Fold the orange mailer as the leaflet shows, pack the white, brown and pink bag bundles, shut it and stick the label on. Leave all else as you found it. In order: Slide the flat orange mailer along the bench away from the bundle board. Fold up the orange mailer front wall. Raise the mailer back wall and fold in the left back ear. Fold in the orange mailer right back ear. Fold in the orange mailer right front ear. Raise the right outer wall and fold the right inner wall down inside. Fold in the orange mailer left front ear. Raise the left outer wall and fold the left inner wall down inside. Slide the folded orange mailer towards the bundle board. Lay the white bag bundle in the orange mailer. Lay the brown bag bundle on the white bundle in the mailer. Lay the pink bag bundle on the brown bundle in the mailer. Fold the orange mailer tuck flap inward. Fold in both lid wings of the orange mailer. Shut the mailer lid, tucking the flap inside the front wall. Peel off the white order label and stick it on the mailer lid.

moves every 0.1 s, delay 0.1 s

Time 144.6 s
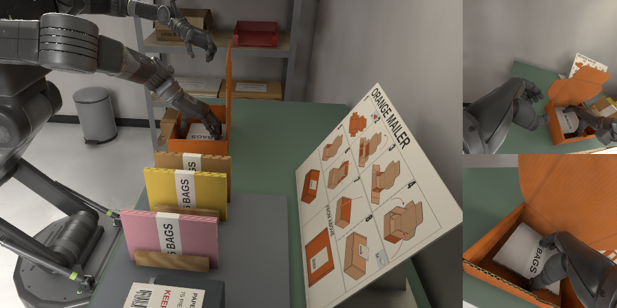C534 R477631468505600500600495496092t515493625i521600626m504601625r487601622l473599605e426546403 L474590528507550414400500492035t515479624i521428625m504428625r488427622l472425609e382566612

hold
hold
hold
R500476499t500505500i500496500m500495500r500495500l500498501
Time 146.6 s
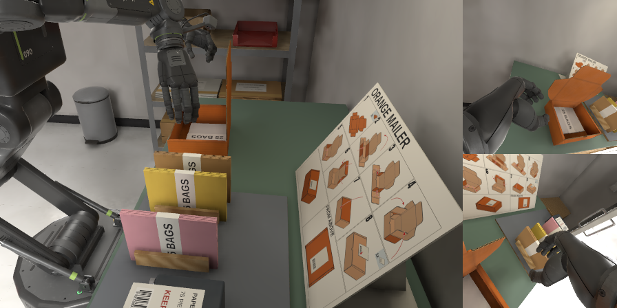C534 R476588417500600500531500405042t515517625i521574626m504575626r487575622l472577609e414522386 L474590528507550414400500492035t515479624i521428625m504428625r488427622l472425609e382566612

R506505461500526500500t500507499i500494499m500497499l500498500
R505510466499522500500t500501500i500499500m500499500r500499500l500499500
R503515474499517500500t500505499i500498500m500498500e505511502
R501511486500510499500t500499500i500502500m500500501e503505502
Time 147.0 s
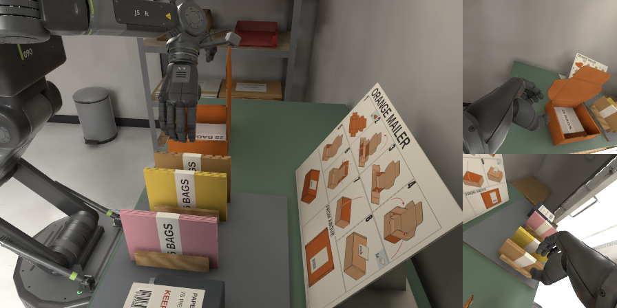C534 R479591404500600500497500400034t515522624i521570625m504572625r487573622l472575609e416527386 L474590528507550414400500492035t515479624i521428625m504428625r488427622l472425609e381566612

Ri500502500
Rm500501500
hold
R499502499t500502500i500498500m500498499r500498500l500497500
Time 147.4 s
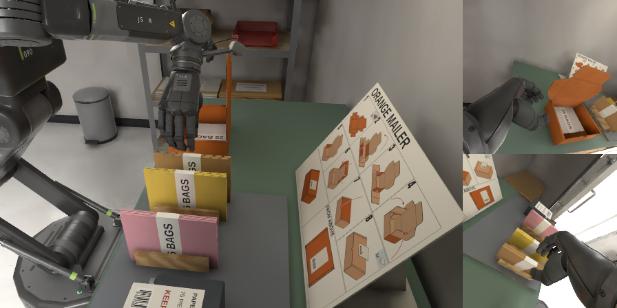C534 R479594400500600500488500401036t515522624i521572625m504572626r487573622l472575609e416529386 L474590528507550414400500492035t515479624i521428625m504428625r488427622l472425609e381566612

R500517499t500504500
R500532499t500501500m500498500r500498500
R499532499t500503500i500495500m500496500r500495500l500495500
R499523499t500503500m500496500r500495500l500495500
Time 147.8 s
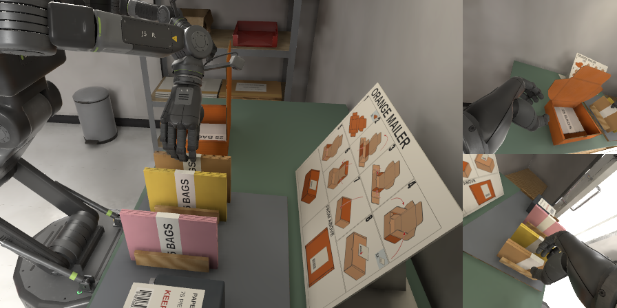C534 R480603400500600500489500401031t515524624i521570625m504570625r487570622l472572609e418533386 L474590528507550414400500492035t515479624i521428625m504428625r488427622l472425609e381566612

R498511499500500500500i500495500m500495500r500495500l500495500
Rt500503500i500496500m500496500r500497500
Rt499503500i500498500r500498500
Rt500501500m499500500r500496500l500497500
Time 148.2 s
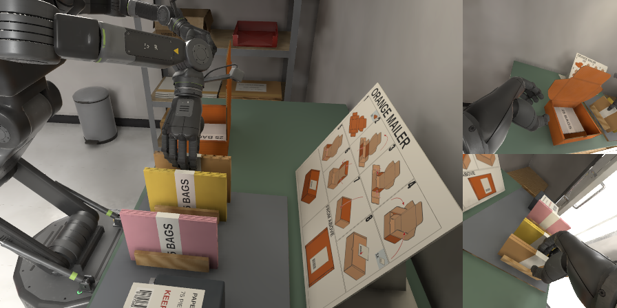C534 R480608400500600500489500401021t515528624i521564625m504564625r487565622l472566609e418536386 L474590528507550414400500492035t515479624i521428625m504428625r488427622l472425609e381566612

Rt500506499i500496499m500498500r500494500l500494500
Rt500503500i500495500m500495500r500496500l500496500
Rt500503500r500495500l500495500
Rt500502501i500496501m500495500r500495500l500495500
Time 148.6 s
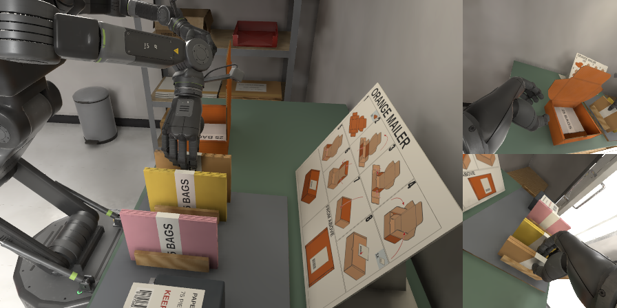C534 R480608400500600500489500401013t515532624i521560625m504561625r487559622l472561609e418536386 L474590528507550414400500492035t515479624i521428625m504428625r488427622l472425609e381566612

Rt500503500i500495500m500495500r500495500l501495500
Rt500499500i500494500m500495500r500499500l501495500
Ri500498500m500495500l500496500
R499500499t500507498i500497498m500500499r500498499l500497500
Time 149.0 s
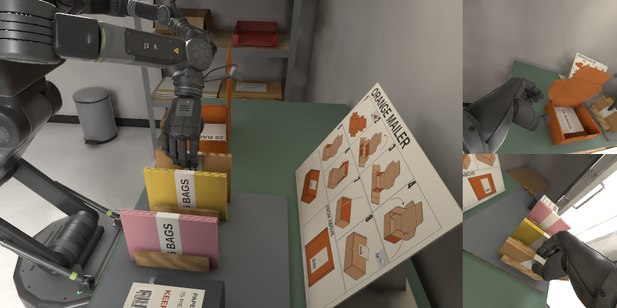C534 R480608400500600500489500401010t515531625i521555626m504555626r487556622l473555609e418536386 L474590528507550414400500492035t515479624i521428625m504428625r488427622l472425609e381566612

Rt501516496i500495498m500500499
Rt502521494i499492497m500498498
Rr501498499l501498499
Rt501517494i499490496m500495498r501497499
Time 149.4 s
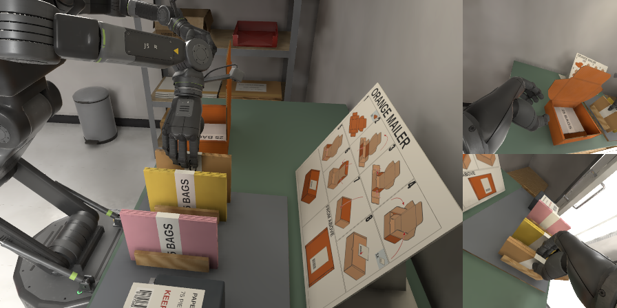C534 R480608400500600500489500401007t515534624i521555626m504556625r487555622l472554610e418536386 L474590528507550414400500492035t515479624i521428625m504428625r488427622l472425609e381566612

hold
Rl500499500
Rm501496498
R499500500
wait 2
R499500499
Rm500497499l501498499
R499498499
R499489499
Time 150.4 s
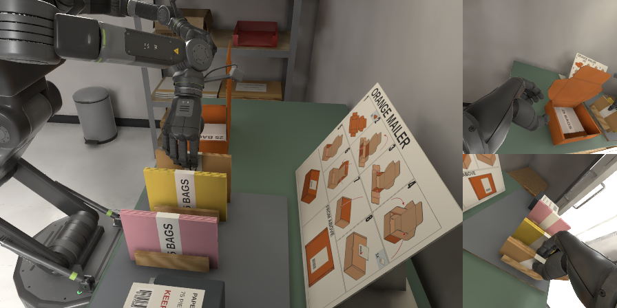C534 R480608400500600500489500401006t515534624i521555625m504555625r488555622l472553609e418536386 L474590528507550414400500492035t515479624i521428625m504428625r488427622l472425609e381566612

R499476499
R499460500e495478501
R497451502500499500500e493473501
R492456511499494499500e492476499
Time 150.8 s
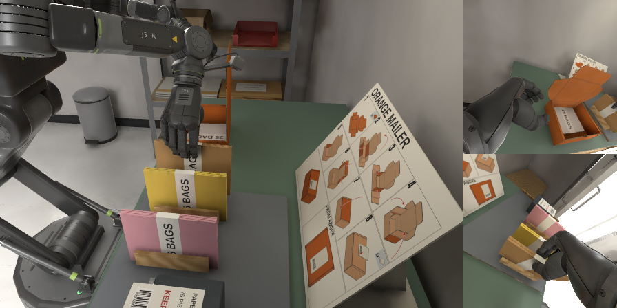C534 R480599400500600500489500401006t515534624i521555625m504555625r488554621l472553609e417531386 L474590528507550414400500492035t515479624i521428625m504428625r488427622l472425609e381566612

R486470522498489498500e492480499
R480485534496482496500
R476495543495477496500
R477500545495475495500
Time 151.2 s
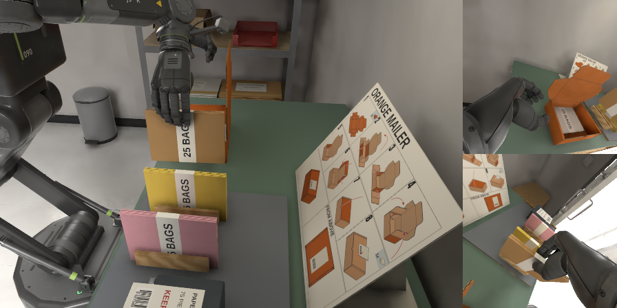C534 R474585410504600497506496400006t516535624i521556626m504555625r488554621l473552609e414522385 L474590528507550414400500492035t515479624i521428625m504428625r488427622l472425609e381566612

R482500543495474495500e501490510
R489500539495474495500e503491513
R495500536495474495500e504494513
R499500534495474496500e504495513
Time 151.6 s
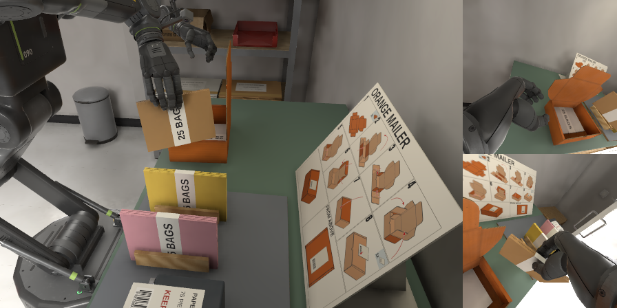C534 R467586428514599492542486410005t516535624i521556626m504555625r488554621l473552609e414518389 L474590528507550414400500492035t515479624i521428625m504428625r488427622l472425609e382566612

R503500531496475496500e503496511
R506499530496475495500e503498509
R507499529495474495500t500516495m500496498l499500500e502497508
R507499530495474495500
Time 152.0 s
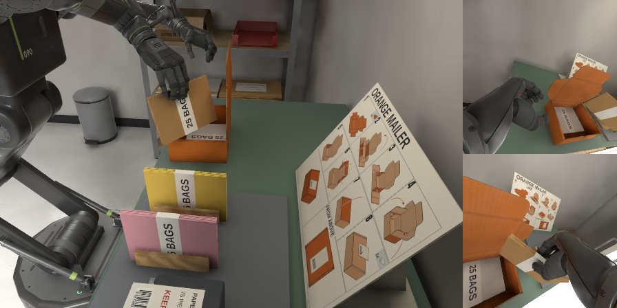C534 R469586443524597491571476434005t516535624i521556626m504555625r488554621l473552609e415516394 L474590528507550414400500492035t515479624i521428625m504428625r488427622l472425609e382566612

R508498529495474494500
R508499528496474494500
R508499528496474495500e501500503
R508499528495475495500e501499502
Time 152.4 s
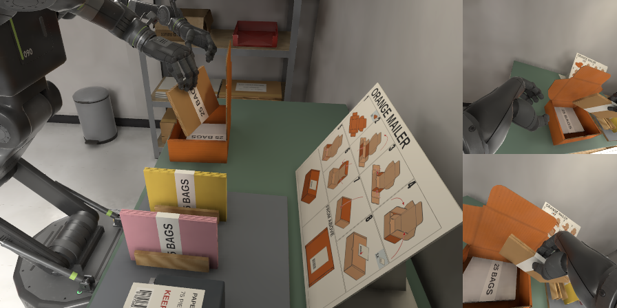C534 R473586457534594495589466469005t516535624i521556626m504555625r488554621l472552609e416516396 L474590528507550414400500492035t515479624i521428625m504428625r488427622l472425609e382566612

R507499527495476495500e502502502
R504499516498485497500e501502500
R501498504500495499500
R500499498
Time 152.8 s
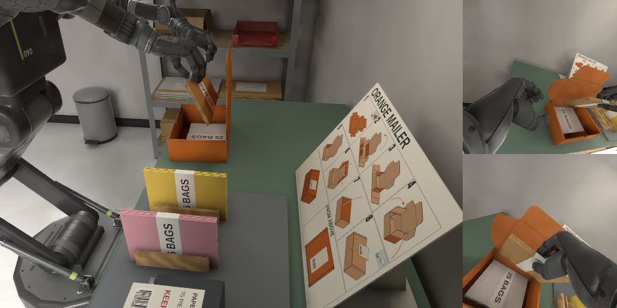C534 R476586467540592501592460500005t516535624i521556626m504555625r488554621l472552609e417516398 L474590528507550414400500492035t515479624i521428625m504428625r488427622l472425609e382566612

hold
hold
R499498499
hold
R499497499
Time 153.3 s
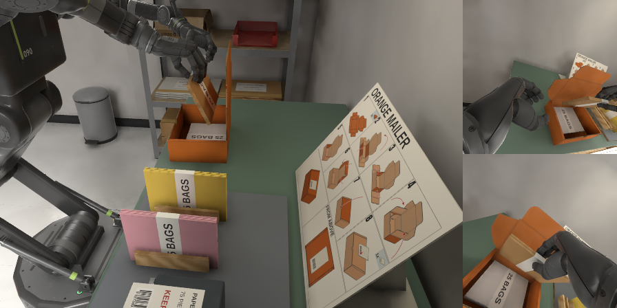C534 R477586468540592502592460501005t516535624i521556626m504555625r488554621l472552609e417517397 L474590528507550414400500492035t515479624i521428625m504428625r488427622l472425609e382566612

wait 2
R499499499
hold
R502507499500499499500
R508522499499499499500t499515495l501500500
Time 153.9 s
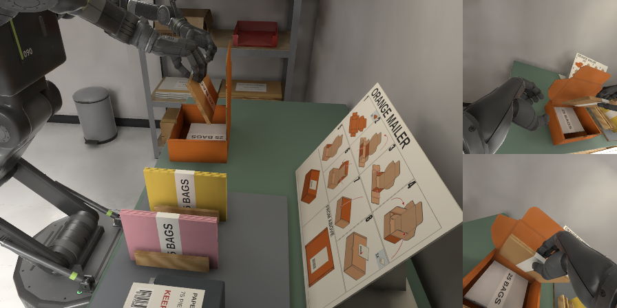C534 R477586467540591502591460501005t516535624i521556626m504555625r488554621l472552609e417516397 L474590528507550414400500492035t515479624i521428625m504428625r488427622l472425609e382566612

R512534499498499500500e512521509
R513536499497498500500e512522512
R511531500e510521508
R507522499e507517505
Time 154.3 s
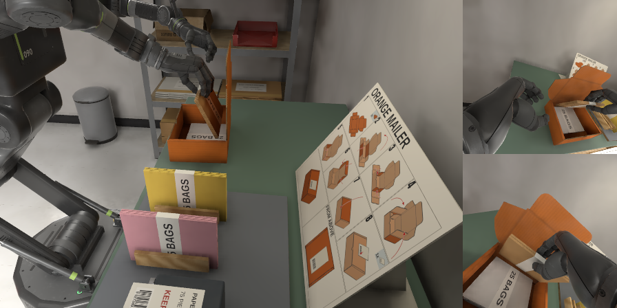C534 R482599467541591500591459504005t516535624i521556626m504555625r488554621l473552609e421525400 L474590528507550414400500492035t515479624i521428625m504428625r488427622l472425609e382566612

R504516499500500500500e505512505
R503512499
R502509499t499508497i500495498m500498499r500499500
R499505500t501500500i500500501m500499500r500499500
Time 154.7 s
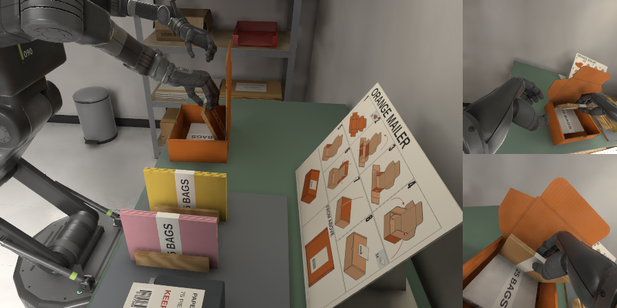C534 R485607468541591499591460505006t516535624i521556626m504555625r488554621l473552609e424531402 L474590528507550414400500492035t515479624i521428625m504428625r488427622l472425609e381566612

R497501500t500499500i500501500m500501500r500501500l500501500
R496500500t500499500i500501500m500502500r500502500l500502500
R496501500500500501500t500501500i500500499m500501500r500501500l500501500
R496502500500500502500t500500499i500501500m500501500r500501500l500502500e501506499
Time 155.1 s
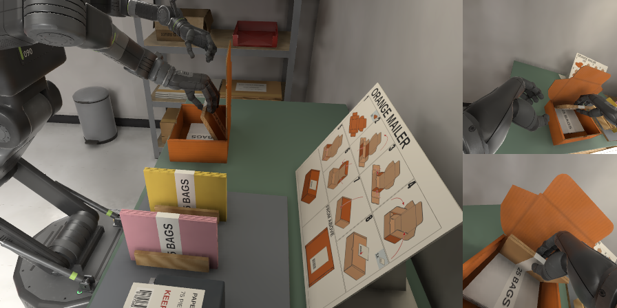C534 R484609468541591499591459505010t516532625i521557626m504556625r488555621l473553609e424532402 L474590528507550414400500492035t515479624i521428625m504428625r488427622l472425609e382566612

R496503500500501503500t500496500i500506500m500506500r500506500l500506500
R496504499501501503500t499490499i500514499m500512500r500511500l499513500
R496504500501501503500t499496500i500506499m500505500r500507500l500507500
R496505499501502505500t499494500i500506500m500507500r500509500l500509500
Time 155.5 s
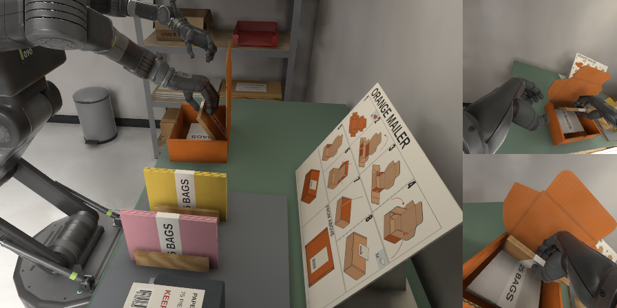C534 R483611468537593499593463504021t516528624i521564626m504563625r488561621l472560609e424534402 L474590528507550414400500492035t515479624i521428625m504428625r488427622l472425609e382566612

R496506499501502506500l500508500
R497507499501501506500t500490500i500508500m500509500r500510500l500512500
R497508499501501506500t500495500i500503500m500504500r500504500l500507500
R496508499501502507500t500491500i500507500m500507500r500508500l500508500
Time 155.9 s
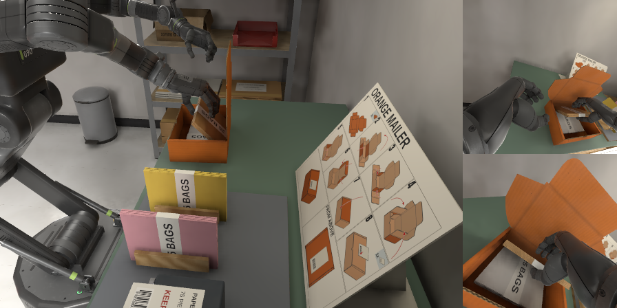C534 R481614468529596500596471501036t515520624i521571626m504571625r488571622l472572609e424535402 L474590528507550414400500492035t515479624i521428625m504428625r488427622l472425609e382566612

R495510500500502507500t500495500i500503500m500504500r500504500l500504500
R495511500500502506500t500490499i500508500m500508500r500508500l501505500
R495511499501501506500t500495499i500504500m500504500r500504500l500504500
R496510499501501506500t500491499i500508500m500508500r500508500l500508500
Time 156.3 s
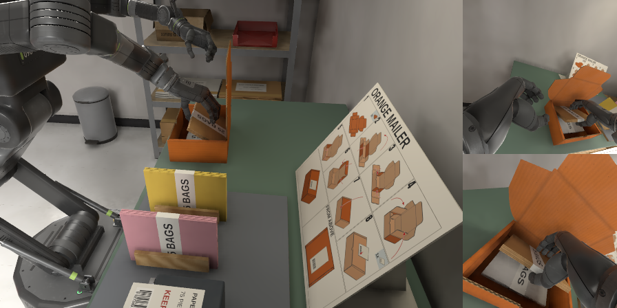C534 R480619468520598499598480498052t515511624i521578626m504578625r488579622l473580609e425537403 L474590528507550414400500492035t515479624i521428625m504428625r488427622l472425609e382566612

R497510498500501506500m500505500r500505500e501509499
R496511499500501506500t500490500i500509500m500509500r500509500l500506500e501512498
R497511499500501505500t500495500i500505500m500505500r500505500l500505499e501511499
R497511499500501505500t500491500i500508500m500509500r500509500l500507497
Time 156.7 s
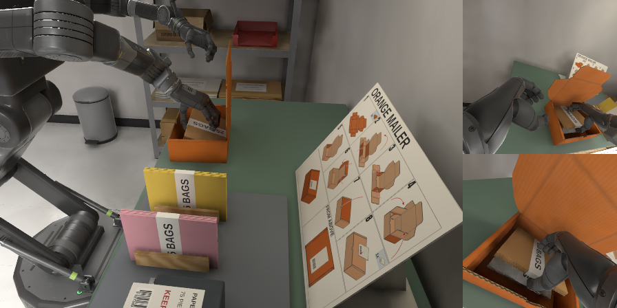C534 R478624468510599500599490497071t515500623i521587626m504586625r488587622l472589609e425541402 L474590528507550414400500492035t515479624i521428625m504428625r488427622l472425609e382566612

R497508499500501504500t501490499i500512500m500512500r500511500l500509496
Rt500495501r500510500l499510496
Rt500501501l499507497
hold
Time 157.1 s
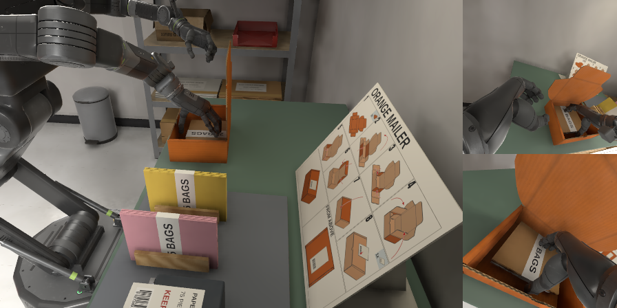C534 R477628468505600500600495495096t515489623i521601626m503599625r488600622l473597606e426543403 L474590528507550414400500492035t515479624i521428625m504428625r488427622l472425609e382566612

hold
R500478499t500506501i500497500m501495500r500496500l500496502
R500457498t500509500i500494500m501492500r500493500l500494503e495474494
R499449492501505500500t500510500i500490499m500490500r500490500l500496502e492467492 Le500500500
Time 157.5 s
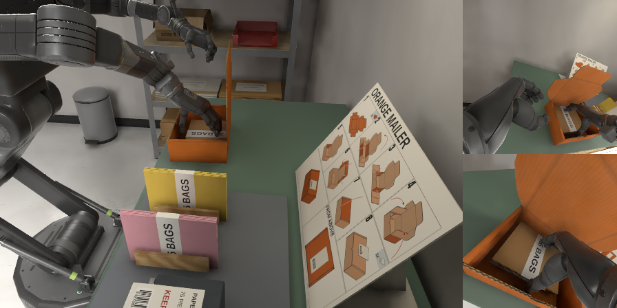C534 R477625468505600500600495496091t515494624i521600626m504600625r488600622l472599605e426542402 L474590528507550414400500492035t515479624i521428625m504428625r488427622l472425609e382566612

R497455485501510501500t500502500i499500500m499500500r500495500l500497501e491471491
R495459475500517501500t499500500i500501500m500499500r500499500
R493464466500523502500t500505500i500496500m500494500r500496500l500494502
R492465462501526502500t500510500i500490500m500488500r500490500l500490502
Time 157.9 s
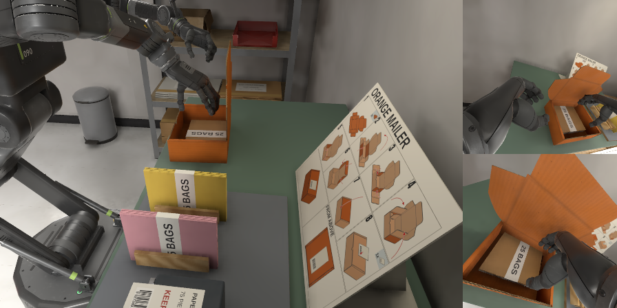C534 R476605462504600500598496481079t515501625i521596626m504594625r488592622l472594607e422529397 L474590528507550414400500492035t515479624i521428625m504428625r488427622l472425609e381566612

R492467460501526502500t500510500i500490500m500488500r500489500e487480487
R493471458500525502500t500509500i500490500m500495500r500495500l500494500
R494477455500524502500t500504500i500491500m500495500r500495500l500496500
R496484450500524501500t500502500i500496500m500496500r500495500l500496500
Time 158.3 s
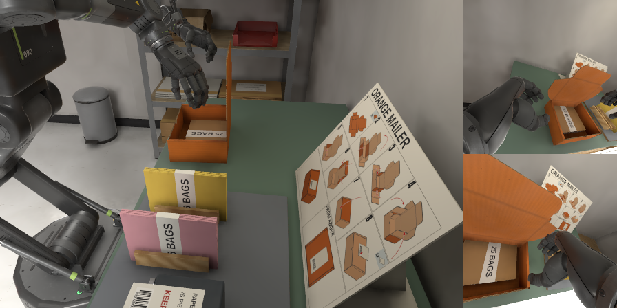C534 R473591445501600500584499446055t515512625i521583626m504581625r488582622l472583609e416521391 L474590528507550414400500492035t515479624i521428625m504428625r488427622l472425609e382566612

R498491446500522501500t500503500i500496500m500495500r500495500l500496500e486496480
R499497442499521501500t500504500e486499479
R500500441499520500500t500504500i500497500r500498500e486503478
R500502441500519500500t500504499i500496499m500498499l500499500e486507477
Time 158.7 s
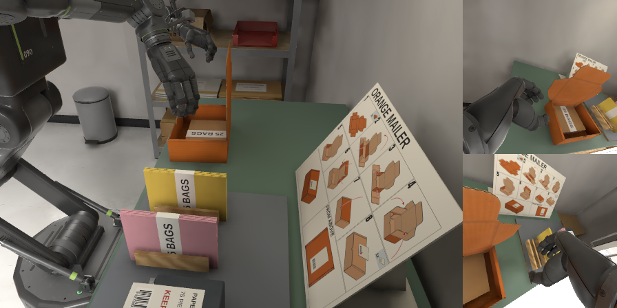C534 R473587422500600500561500421045t515516625i521577626m504576625r488577622l472578609e410520381 L474590528507550414400500492035t515479624i521428625m504428625r488427622l472425609e382566612

R500502441500519500500t500502500i500498500m500499500r500498500l500499500e486507479
R500502441499519500500t500501500l500499500e487506482
R500502441499519500500t500501500m500499500l500498500e488507484
R500502440500519500500m500499500e489506486
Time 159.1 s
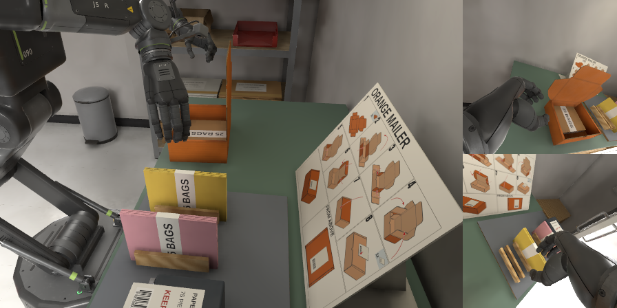C534 R473588396500600500536500407040t515519624i521574626m504575625r488575622l472577609e403522372 L474590528507550414400500492035t515479624i521428625m504428625r488427622l472425609e381566612

R500502441500519500500t500502500i500499500m500498500r500499500
R501501441499520499500m500499500l500499500
R500504443499519500500t499500500i500498499r500499500
R500509451499516500500t500501500
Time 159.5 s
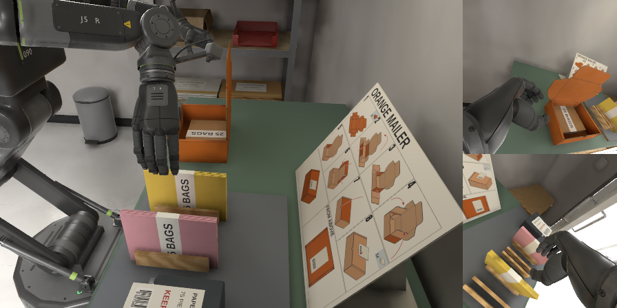C534 R474589371500600500507500400037t515521624i521573626m504573625r488574622l472576609e400526366 L474590528507550414400500492035t515479624i521428625m504428625r488427622l472425609e381566612

R500514464500511500500e502509499
R499510481500506499500
R499502495499502499500
hold
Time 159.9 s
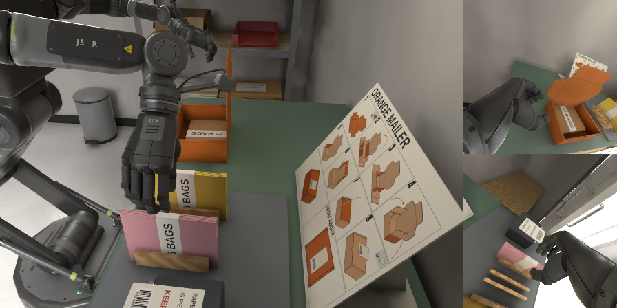C534 R474594354500600501489501401036t515521624i521572625m504573625r488573622l472575609e400530365 L474590527507550414400500492035t515479624i521428625m504428625r488427622l472425609e382566612

hold
hold
hold
hold
R499500501
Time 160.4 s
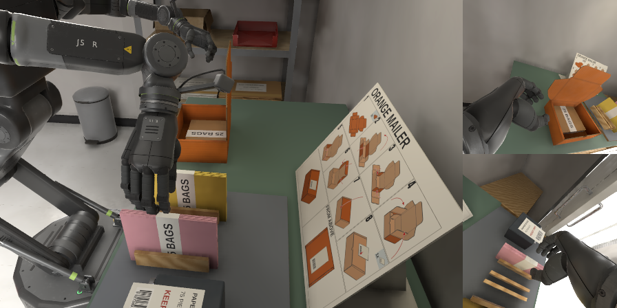C534 R474594354500600500489500401036t515522624i521572625m504573625r488573622l472575609e400530365 L474590528507550414400500492035t515479624i521428625m504428625r488427622l472425609e382566612

hold
hold
hold
R500517500t500501500i500501500r500497500l500497500
R500533499500501500500t500506499i500499500m500499500r500494500l500494500
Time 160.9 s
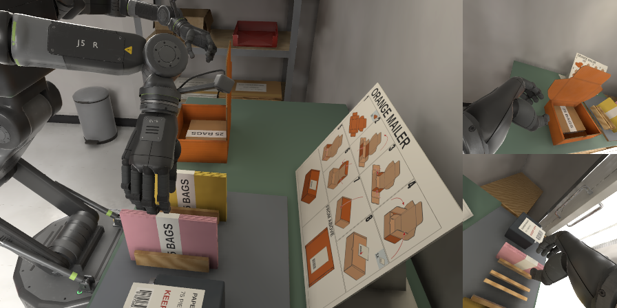C534 R474594355500600500489500401036t515522624i521572625m504573625r488573622l472575609e400530365 L474590528507550414400500492035t515479624i521428625m504428625r488427622l472425609e382566612

R499533498t500502500m500498500r500498500l500498500
R499522499t500504500i500494500m500495500r500494500l500495500e503516497
R499511500t500503500i500497500m500495500r500495500l500495500
Rt500504500i500497500m500495500
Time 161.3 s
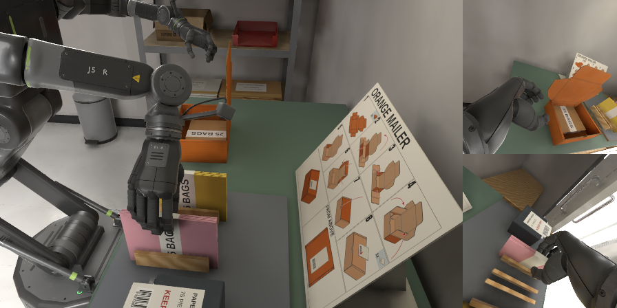C534 R474607355500600500488500401030t515525624i521570625m504570625r488569622l472571609e402537365 L474590528507550414400500492035t515479624i521428625m504428625r488427622l472425609e381566612

Rt500504500i500497500m500495500
Rm500495500r500496500l500496500
Rt500504500i500497500m500495500r500494500l500495500
Rt500504500i500496500m500495500r500494500l500495500
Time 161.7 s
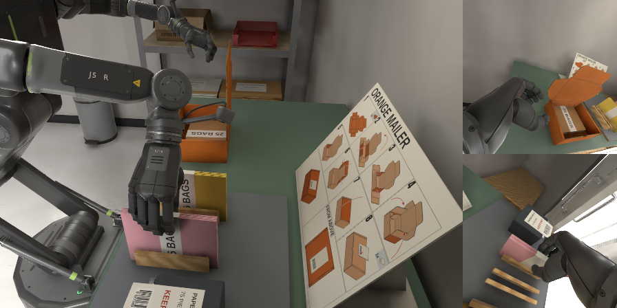C534 R474608355500600500488500401020t515530624i521565625m504564625r488563622l472565609e402538365 L474590528507550414400500492035t515479624i521428625m504428625r488427622l472425609e381566612

Rt500504500m500495500r500494500l500495500
Rt500504500i500496500m500495500r500494500l500495500
R499500500t500499500i500496500m500495500r500499499l500495500
Rm500500499l500495500
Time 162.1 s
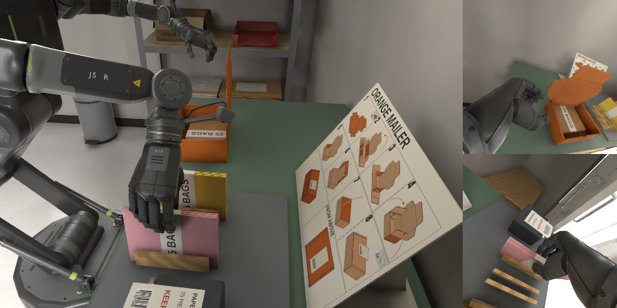C534 R474608354500600500488500401012t515533624i521562625m504559626r488558622l472559609e402538365 L474590528507550414400500492035t515479624i521428625m504428625r488427622l472425609e381566612

Ri500496500l500496500
R499499500i500496501m500501500
Ri500496500l501499500
Ri500496500m500501500
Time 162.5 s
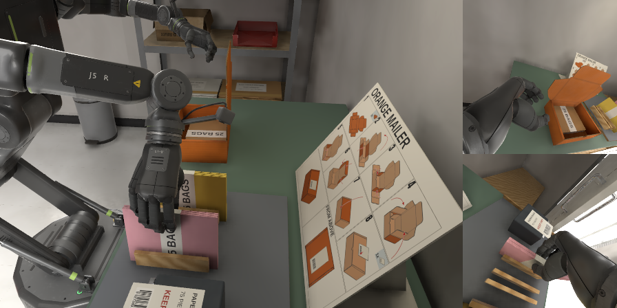C534 R474608354500600500488500401011t515531624i521557626m504558625r488557621l472554610e402538365 L474590528507550414400500492035t515479624i521428625m504428625r488427622l472425609e381566612

Rt500508498i500497498m500499499
Rt501515496i500494497m500497499r500499500l500499499
Rt502519494i499492496m500496498
Rt501517495i499491497
